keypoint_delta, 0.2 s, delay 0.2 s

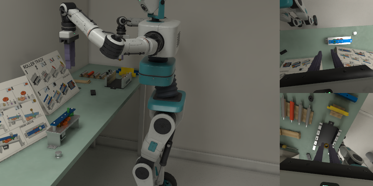R -117 536 2240, -1 98 -18, 100 0 -6, 21. L -314 401 1494, 1 100 -1, -16 0 -99, 40. Base. Camera 719, 1 33 94, 100 -4 0

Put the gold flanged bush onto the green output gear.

R499500500521500498479500501 L500500499 B500500586
